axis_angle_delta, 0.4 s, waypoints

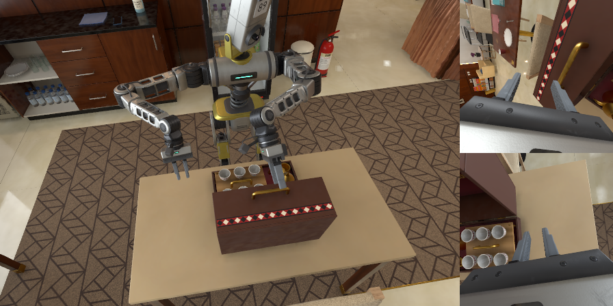R 473 -314 260, 49 4 -87, 9 -100 0, 24. L 662 5 404, 70 12 -70, -71 2 -71, 63. Base. Camera 1094 -186 1105, -64 6 -77, 16 99 -5

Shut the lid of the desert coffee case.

right position: 0.1 0.0 -0.1; rotation: 0.01 1.00 0.02 0.1
left position: 0.1 0.0 -0.1; rotation: -0.09 0.94 0.34 0.1
base: -5.0 0.0 0.0
